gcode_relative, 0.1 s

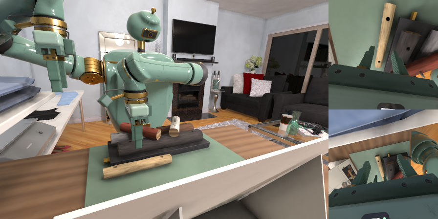R 428 -312 281, 0 0 -100, -100 0 0, 66. L 488 -126 116, -1 0 -100, -100 4 1, 42. Base. Camera 905 -223 332, -88 39 -27, 40 91 2

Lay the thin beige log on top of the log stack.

T2 G91 G1 X0.2 Y-0.1 Z-10.1 A-0.1 B0.0 C0.4 S42.2
